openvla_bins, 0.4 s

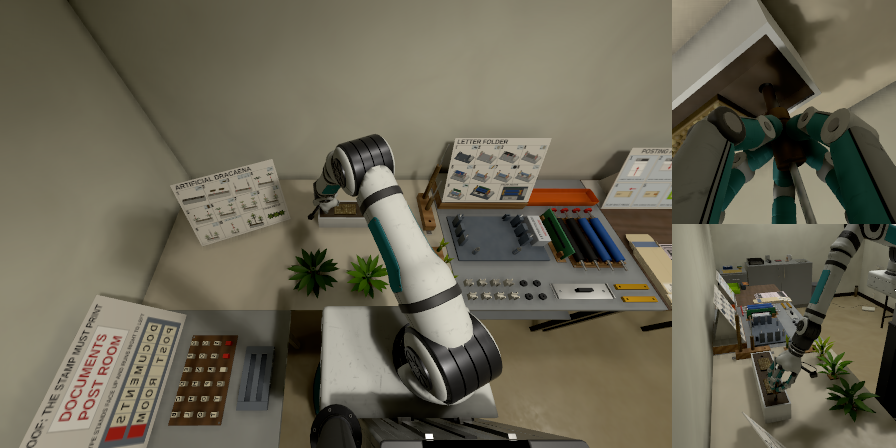R -42 -100 1137, 0 6 100, 0 -100 6, 20, tips 0 -16 146, 15 -5 146, 11 15 147, -11 15 146, -15 -5 146. Base. Head 0 57. Camera 1048, 0 -54 -84

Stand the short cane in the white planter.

128 133 136 128 128 128 8 128 128 128 128 128 128 128 128 128 128 128 128 128 128 128 128 128 128 128 128
